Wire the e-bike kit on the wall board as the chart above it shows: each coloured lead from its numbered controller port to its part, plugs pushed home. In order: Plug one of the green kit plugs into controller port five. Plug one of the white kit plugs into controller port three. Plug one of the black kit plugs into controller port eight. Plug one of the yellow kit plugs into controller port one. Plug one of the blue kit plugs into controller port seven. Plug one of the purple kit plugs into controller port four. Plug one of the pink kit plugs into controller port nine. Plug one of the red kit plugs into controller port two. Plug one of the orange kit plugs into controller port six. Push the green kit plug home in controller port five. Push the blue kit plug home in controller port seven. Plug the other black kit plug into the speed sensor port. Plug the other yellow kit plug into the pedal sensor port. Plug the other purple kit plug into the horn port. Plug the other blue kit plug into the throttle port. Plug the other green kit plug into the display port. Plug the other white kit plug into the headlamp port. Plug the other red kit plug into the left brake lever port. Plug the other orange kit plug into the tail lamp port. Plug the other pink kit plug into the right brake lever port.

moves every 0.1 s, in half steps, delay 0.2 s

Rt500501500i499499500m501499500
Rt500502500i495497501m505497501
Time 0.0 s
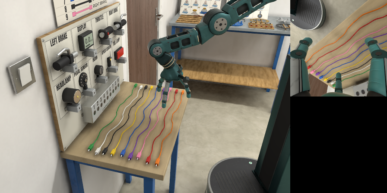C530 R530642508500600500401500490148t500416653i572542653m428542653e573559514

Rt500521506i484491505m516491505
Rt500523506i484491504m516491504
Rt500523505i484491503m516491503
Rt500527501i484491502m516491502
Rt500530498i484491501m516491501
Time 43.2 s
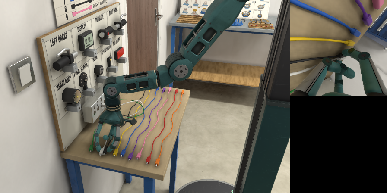C530 R463665447482577439478436426033t500530606i518511653m479512658e533591475

Ri493496498
Ri493496496
Ri496498497m507496498
Ri499499497
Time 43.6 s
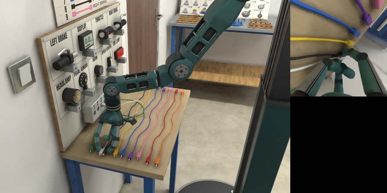C530 R463665447482577439479436426033t500530606i518510655m479512659e533592476

Ri500500498
Ri500500497
Ri497499497
R502492499i495497497
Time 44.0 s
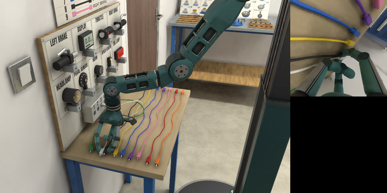C530 R463665447481577439479436426033t500530606i519511653m480512659e533592476

R504480501i493496498
R505474503500502500500i492496500
R509480508i493496501m507496499
R512490511
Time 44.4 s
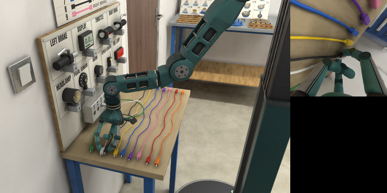C530 R463663447482577439478436426032t500530606i518511651m480511659e535593476

R515498514i493496499
R512500511i493496497
Ri493496496
Ri496498496m508495498
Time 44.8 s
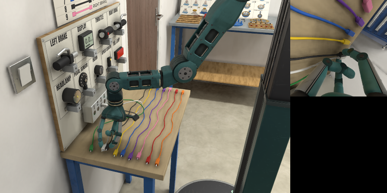C530 R466661449481577439478436426032t500530606i517510655m479512660e538595477

Ri499499497
Ri500500497
hold
Ri497498498
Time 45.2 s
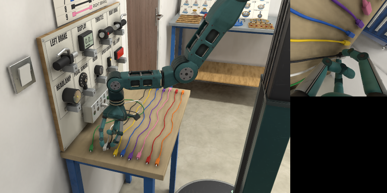C530 R466661449481577439478436426032t500530606i518510652m480511660e538595477

Ri494497499m507496499
Ri492495500
R496508501i493496501
R490518501500498500500i493496500
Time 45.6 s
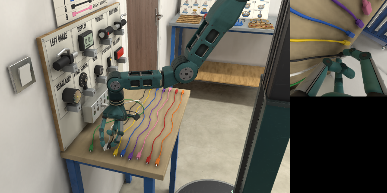C530 R466661449481577439478436426032t500530606i519511652m481511661e538595477

R488520502i492495498
R490516501i491495496
R496510499i493496496
R500506500i496498497
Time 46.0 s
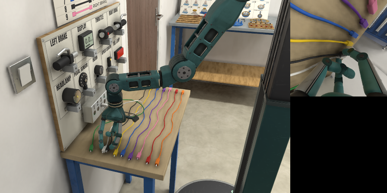C530 R464664449482577439479436426032t500530606i518510655m480512662e535593477

Ri498499497
Ri499500497
R500502500499500498500
Ri498499497
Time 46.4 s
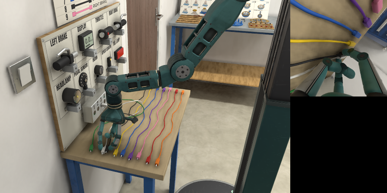C530 R464665449481577439479436426032t500530606i518510653m480512662e534593477

Ri496498498
Ri495497499
Ri496498500m493504500
Ri497498500
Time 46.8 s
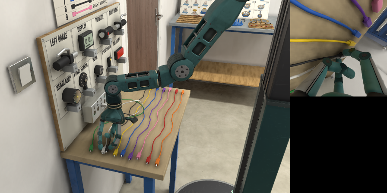C530 R464665449482576438478435427032t500530606i518511651m481511661e534593477

hold
Ri500500501m493504499
Ri502501500m493504499
Rm493504499
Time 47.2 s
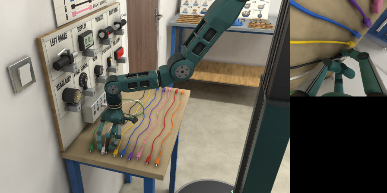C530 R464665449482577438478436427035t500530606i516509651m474515661e534593477

Ri502501500m494504498
Rm494504498
Ri501501501m494504498
Rm494503498
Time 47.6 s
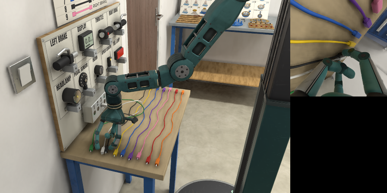C530 R464665449482577438478436427042t500530606i518510652m467519660e534593477

Rm497502498
Rm499500498
Rm502499498
R500498500m503498498
